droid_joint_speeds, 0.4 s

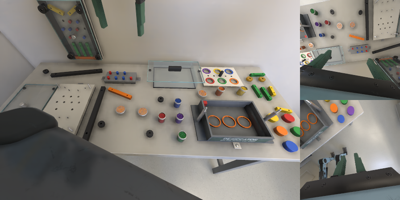R joints 133 80 -77 128 106 -107 51, 372 -366 183, 0 0 -100, 0 -100 0, 26. L joints 156 44 -100 92 -65 102 -131, 515 253 278, 0 0 -100, 0 100 0, 110. Torso joints 319. Base. Camera 209 30 431, 55 24 -80, 40 -91 0

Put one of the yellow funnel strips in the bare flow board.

[0.00, 0.00, 0.00, 0.00, 0.00, 0.00, 0.00, 0.76, 0.00, 0.00, 0.00, 0.00, 0.00, 0.00, 0.00, 0.00, 0.000, 0.102, -0.161, 0.029]
